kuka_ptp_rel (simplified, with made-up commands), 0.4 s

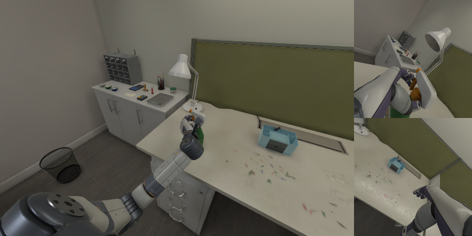R joints 89 80 -54 122 -96 92 -140, 449 -350 1087, 0 0 -100, 100 0 0, 96, tips 15 -12 123, 21 106 124, 4 106 125, -13 107 122, -28 104 102. L joints 20 14 -19 108 -39 -67 128, 665 258 922, 96 -14 -26, -16 -99 -5, 45, tips 16 -16 124, 25 -79 125, 6 -73 124, -10 -41 58, -22 -41 53. Torso joints 609. Base. Head 31 35. Camera 124 45 1338, 70 43 -57, 52 -85 0

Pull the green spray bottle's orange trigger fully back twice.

R: PTP_REL {A1 -0.05, A2 0.16, A3 -0.01, A4 -0.02, A5 0.06, A6 -0.14, A7 -0.12}
L: PTP_REL {A1 -0.01, A2 0.35, A3 -0.53, A4 -0.06, A5 -1.30, A6 0.48, A7 -0.18}
L: GRIP(50.7)
L: SET_thumb({thumb_x -2.0, thumb_y 41.2, thumb_z 12.0})
L: SET_index({index_x 3.3, index_y -28.5, index_z 5.2})
L: SET_middle({middle_x 1.3, middle_y -16.7, middle_z 5.0})
L: SET_ring({ring_x 0.0, ring_y 1.1, ring_z 1.3})
